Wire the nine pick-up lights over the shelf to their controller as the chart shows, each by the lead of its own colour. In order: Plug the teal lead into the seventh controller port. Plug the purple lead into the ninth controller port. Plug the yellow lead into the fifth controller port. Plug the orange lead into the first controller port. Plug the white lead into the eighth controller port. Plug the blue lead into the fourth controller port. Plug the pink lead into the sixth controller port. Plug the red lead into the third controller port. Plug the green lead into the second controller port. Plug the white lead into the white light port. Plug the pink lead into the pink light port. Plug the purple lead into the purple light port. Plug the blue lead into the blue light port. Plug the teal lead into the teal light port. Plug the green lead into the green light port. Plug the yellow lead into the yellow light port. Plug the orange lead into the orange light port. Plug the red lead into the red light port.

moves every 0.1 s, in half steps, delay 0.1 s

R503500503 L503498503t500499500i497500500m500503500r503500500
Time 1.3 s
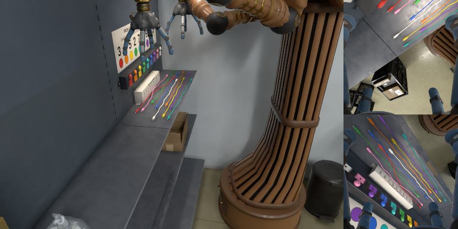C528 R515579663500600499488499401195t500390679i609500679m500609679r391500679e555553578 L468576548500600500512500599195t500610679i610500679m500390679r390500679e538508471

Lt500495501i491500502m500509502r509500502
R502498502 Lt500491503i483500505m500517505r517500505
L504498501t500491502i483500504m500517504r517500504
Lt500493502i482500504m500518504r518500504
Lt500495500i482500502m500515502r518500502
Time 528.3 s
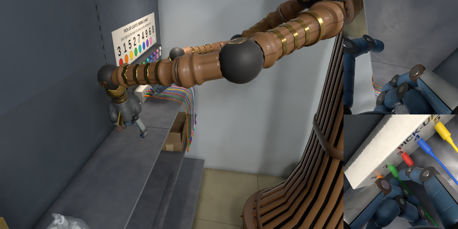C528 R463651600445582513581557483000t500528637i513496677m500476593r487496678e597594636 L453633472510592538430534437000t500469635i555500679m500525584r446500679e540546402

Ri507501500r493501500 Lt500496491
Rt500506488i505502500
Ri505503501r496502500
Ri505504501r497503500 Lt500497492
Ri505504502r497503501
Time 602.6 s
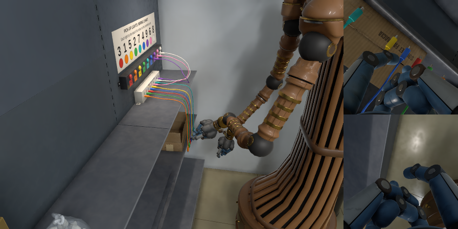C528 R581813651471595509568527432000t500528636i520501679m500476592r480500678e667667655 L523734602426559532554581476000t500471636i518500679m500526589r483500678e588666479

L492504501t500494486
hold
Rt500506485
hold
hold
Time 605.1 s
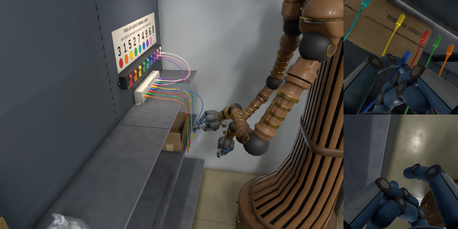C528 R581813651471595509568527432000t500528637i520501679m500476592r480500678e667667655 L529713600421555527541581457000t500471636i510499678m500526589r490500678e582663478

Rt500507486 L508408499471510521500e463482522
L508408499471510521500e462480524
L507410502471510519500e459476527
L505416502471510519500
Rt500506485 L503420501471512519500
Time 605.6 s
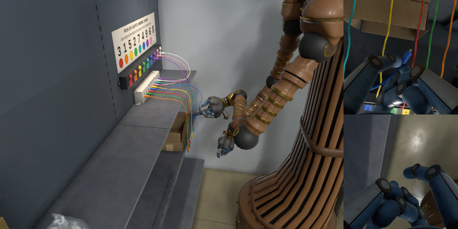C528 R581813651471595509568527432000t500528637i520501679m500476592r480500678e667667656 L530689600414547522521571433000t500471636i510499678m500526590r490500678e572658483

L501424502470514517500
L499428503469514515500
L499434503471514514500e450458520
L497438503471516513500e449454518
Rt500507486 L495444504470516511500e452454515
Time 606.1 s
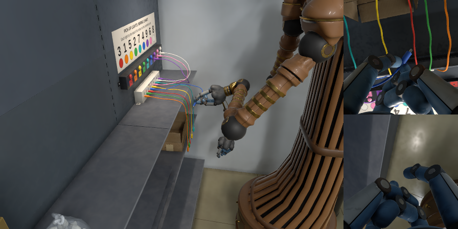C528 R581813651471595509568527432000t500527636i520501679m500475592r480500678e667667655 L530668601411539522501551414000t500472636i510499678m500526590r490500678e559648488

L493450505472518510500e455454512
L493454505471518508500e457452509
L491456505470518506500
L492456507470518506500
L491458505470518506500
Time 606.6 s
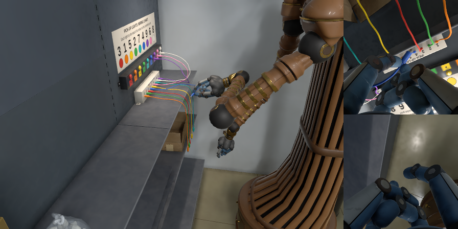C528 R581813652471595509568527432000t500528636i520501679m500475592r480500678e667667656 L528654604412538527481523405000t500471636i510499678m500526589r490500678e546634491

L491458505470518506500
L491456505470520506500
L491456505470520506500
L491458505472518506500e466436506
Rt500507486 L491458505472518506500
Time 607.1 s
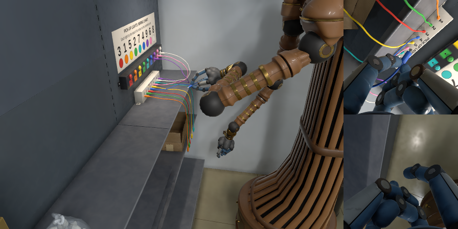C528 R581813651471595509568527432000t500527636i520501679m500476592r480500678e667667656 L525642606414541532461491408000t500471636i510499678m500526589r490500678e534616493

L491458505470518506500
L492456507470520506500
L492456507470520504500
L491456505470518504500
L489456506470518506500
